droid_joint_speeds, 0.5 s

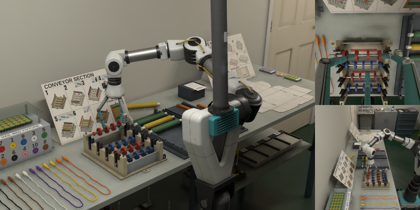R joints 116 18 -112 75 -67 81 -7, 601 3 127, 0 0 -100, -52 -86 0, 80, tips 0 -51 199, 46 29 200, -30 17 198. Torso joints 276. Base. Camera -912 1143 1033, 68 -62 -39, -68 -74 1

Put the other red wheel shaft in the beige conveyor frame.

[-0.05, -0.01, -0.02, 0.00, -0.03, -0.05, 0.01, 0.63, 0.000, 0.000, 0.000, 0.000, 0.000, 0.000, 0.000, 0.000, 0.000, 0.000, 0.000, 0.000, 0.000]
